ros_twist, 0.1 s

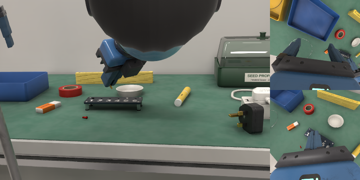R 562 -59 71, 56 50 -67, 69 -72 5, 4. L 589 244 144, 19 -10 -98, 28 -95 15, 94. Camera -128 -239 230, 95 17 -25, 17 -99 -3

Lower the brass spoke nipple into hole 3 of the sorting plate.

right_twist: {linear: {x: 0.023, y: -0.005, z: -0.052}, angular: {x: 0.12, y: -0.03, z: -0.13}}
right_gripper: {position: 0.000}
left_twist: {linear: {x: 0.000, y: 0.000, z: 0.000}, angular: {x: 0.00, y: 0.00, z: 0.00}}
left_gripper: {position: 0.094}
